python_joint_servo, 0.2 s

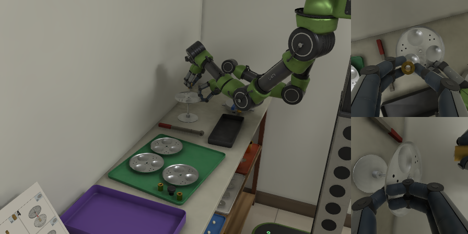R joints 5 4 104 12 -88 -29, 636 -179 137, 81 39 -44, 40 19 90, 0, tips 0 -27 146, 12 -22 114, -12 -23 113. L joints -26 34 83 37 -90 97, 645 -123 219, 35 -13 -93, -34 -94 0, 11, tips 0 14 145, 12 -14 147, -12 -14 146. Torso joints 706. Base. Camera 6 1626 964, 34 -83 -45, -92 -39 2
right.servo_j([0.079, 0.075, 1.822, 0.208, -1.531, -0.501])
right.gripper.move(0.000)
right.move_thumb(0.000, -0.027, 0.146)
right.move_index(0.012, -0.022, 0.114)
right.move_middle(-0.012, -0.023, 0.113)
left.servo_j([-0.455, 0.592, 1.445, 0.654, -1.571, 1.692])
left.gripper.move(0.011)
left.move_thumb(0.000, 0.014, 0.145)
left.move_index(0.012, -0.014, 0.147)
left.move_middle(-0.012, -0.014, 0.146)
torso.move(0.706)
base.move(0.000, 0.000, 0.000)

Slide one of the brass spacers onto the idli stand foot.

right.servo_j([0.068, 0.084, 1.740, 0.184, -1.498, -0.503])
right.move_thumb(0.000, -0.021, 0.146)
right.move_index(0.012, -0.024, 0.113)
right.move_middle(-0.012, -0.027, 0.110)
left.gripper.move(0.000)
left.move_thumb(0.000, 0.005, 0.142)
left.move_index(0.012, -0.003, 0.143)
left.move_middle(-0.012, -0.006, 0.143)
